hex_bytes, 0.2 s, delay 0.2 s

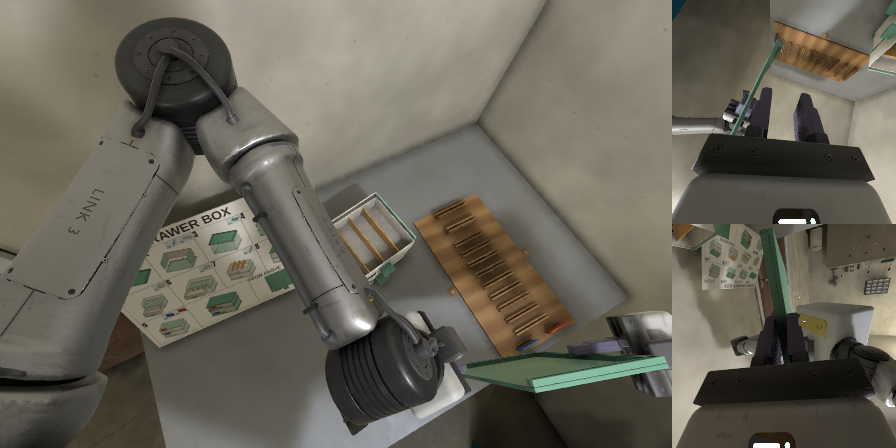R 346 467 5, -91 40 -10, 14 6 -99, 12. L 138 437 6, 57 82 6, -39 20 90, 30. Base. Head 17 66. Camera 815, 0 91 41, 100 0 0

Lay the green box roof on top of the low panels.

800800800800800800FF57D376C7F67E274996FAEB800800800800800
